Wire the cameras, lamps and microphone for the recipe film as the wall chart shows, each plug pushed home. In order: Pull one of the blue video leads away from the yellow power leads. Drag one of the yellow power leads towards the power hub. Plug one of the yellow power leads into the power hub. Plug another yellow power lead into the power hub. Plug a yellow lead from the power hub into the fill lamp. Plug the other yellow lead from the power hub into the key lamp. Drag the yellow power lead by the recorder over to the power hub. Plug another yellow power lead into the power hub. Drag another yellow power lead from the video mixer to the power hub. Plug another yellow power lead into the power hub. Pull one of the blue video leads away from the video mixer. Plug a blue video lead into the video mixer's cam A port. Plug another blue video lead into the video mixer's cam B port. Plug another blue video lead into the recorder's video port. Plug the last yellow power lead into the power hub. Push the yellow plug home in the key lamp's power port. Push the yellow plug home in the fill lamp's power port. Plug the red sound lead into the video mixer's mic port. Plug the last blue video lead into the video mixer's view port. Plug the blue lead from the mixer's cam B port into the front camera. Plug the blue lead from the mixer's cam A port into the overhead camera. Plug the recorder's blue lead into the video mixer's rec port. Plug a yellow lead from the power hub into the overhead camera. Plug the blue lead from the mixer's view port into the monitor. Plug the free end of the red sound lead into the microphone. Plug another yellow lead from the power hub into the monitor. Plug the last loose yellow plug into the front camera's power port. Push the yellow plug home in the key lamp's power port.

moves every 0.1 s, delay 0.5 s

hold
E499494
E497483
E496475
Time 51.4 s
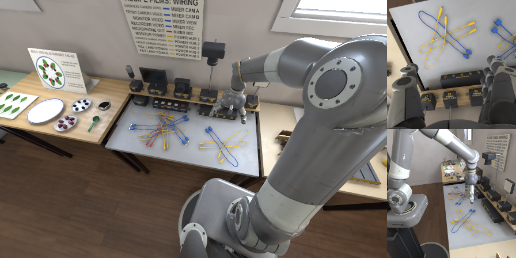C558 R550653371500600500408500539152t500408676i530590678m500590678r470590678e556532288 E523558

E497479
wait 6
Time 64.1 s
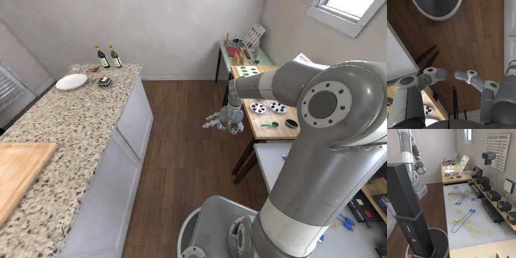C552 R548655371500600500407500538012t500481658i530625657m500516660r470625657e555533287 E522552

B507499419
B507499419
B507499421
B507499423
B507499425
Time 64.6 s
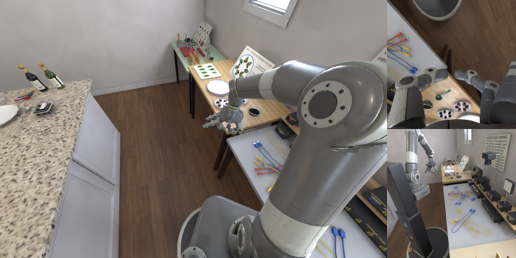C552 R548655371500600500407500538012t500481658i530625657m500516660r470625657e555533287 E522552

B507499429
B506499433
B505499437
B505499442
B505499447
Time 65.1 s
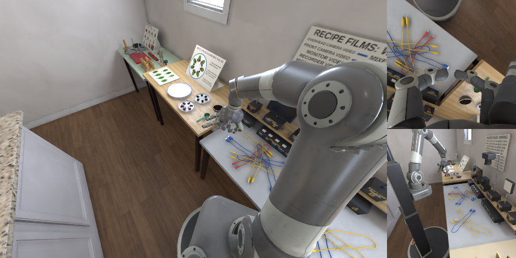C552 R548655371500600500407500538012t500481658i530625657m500516660r470625657e555533287 E522552

B504499453
B504499459
R499500499 B503499465
R499500500 B502499472
B502499480
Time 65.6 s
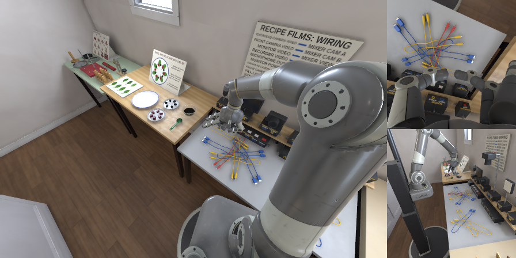C552 R548655371500600500407500538012t500481658i530625657m500516660r470625657e555533287 E522552

B501499487
R499500500 B500499493
hold
hold
hold
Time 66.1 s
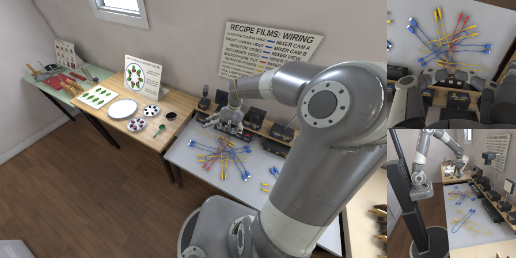C552 R548655371500600500407500538012t500481658i530625657m500516660r470625657e555533287 E522552

B500500500
hold
R500499500e500503498
Re499506496
Re499508495
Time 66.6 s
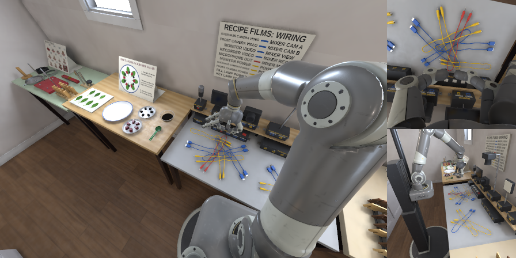C552 R547655371500600500407500538012t500481658i530625657m500516660r470625657e555533287 E522552

Re499509495
Re499511494
Re499512493
R500499500e499514493
Re498516492
Re498517492
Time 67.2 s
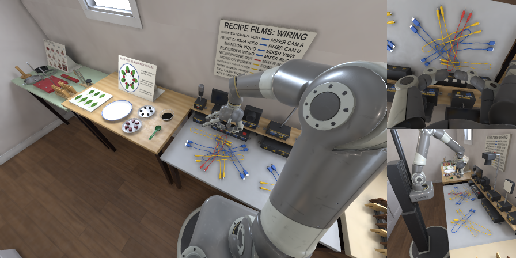C552 R547652371500600500407500538012t500481658i530625657m500516660r470625657e555533286 E522552

Re498517493
Re499517493
Re499518494
Re499518494
Re499518494
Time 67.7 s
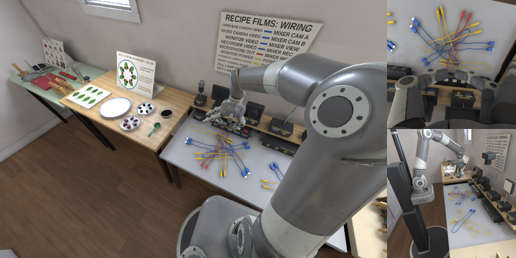C552 R547643371500600500407500538012t500481658i530625657m500516660r470625657e554531282 E522552

Re499518495
Re499518495
Re499518496
Re499518496
Re499518497
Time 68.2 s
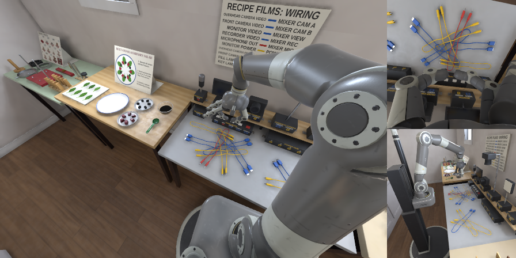C552 R547632371500600500407500538012t500481658i530625657m500516660r470625657e553530277 E522552

R500501500e499517497
Re499514498
Re500510499
hold
Re500505500
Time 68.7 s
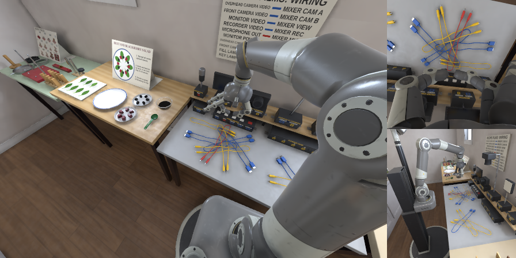C552 R547621371500600500407500538012t500481658i530625657m500516660r470625657e552529274 E522552

hold
hold
hold
hold
R500501500 E499500
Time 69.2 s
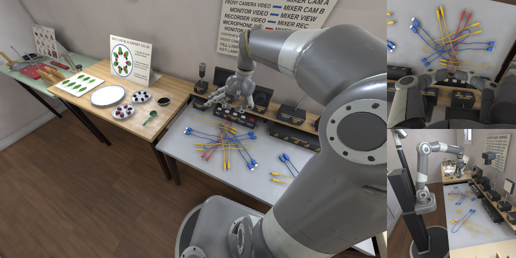C552 R547614371500600500407500538012t500481658i530625657m500516660r470625657e552528273 E522552

E490500
E478500
E473500
hold
hold
hold
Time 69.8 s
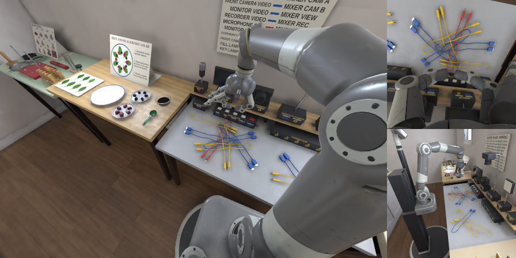C552 R547613371500600500407500538012t500481658i530625657m500516660r470625657e552528273 E522552

hold
hold
hold
hold
R501500499
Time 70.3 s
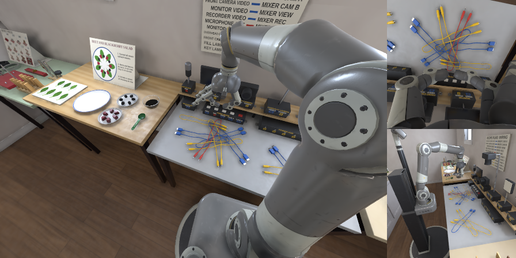C552 R533613375500600500404500528012t500481658i530625657m500516660r470625657e548528278 E516552

R503500497500501500500
R508500493500502500500
R514500488500504501500
R524500480500506501500
R533500472500508500500
R541500463500511501500
R549501456500514501500
R555506452500515501500
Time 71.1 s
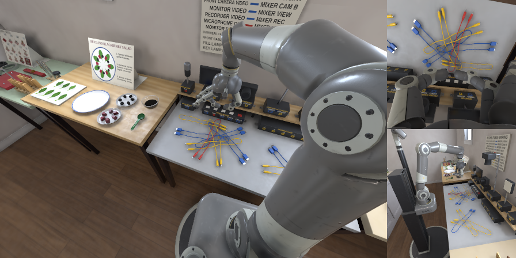C552 R535613372500600500405500530012t500481658i530625657m500516660r470625657e548528276 E516552

R557512449500516501500
R559519448500516501500
R559525448500516501500
R560529448500516500500
R559530448500516500500
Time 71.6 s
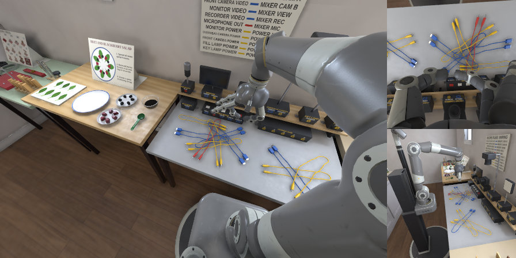C552 R557614353498600501413497549012t500481658i530625657m500516660r470625657e547525259 E516552

R559530447500516500500
R560530447500516500500
R560530448500516499500
R559529449500516499500
R556524451500515499500
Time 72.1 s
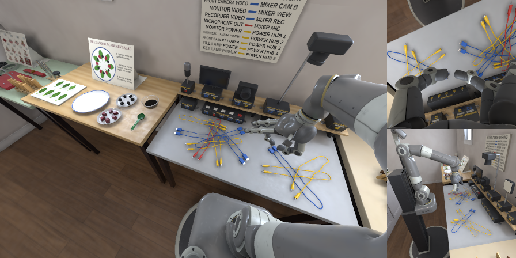C552 R590627324496600505432494573012t500481658i530625657m500516660r470625657e543526243 E516552

R553519454500514499500
R546514460500512499500
R537512467500510499500
R527518477499507499500
R519527485499505499500
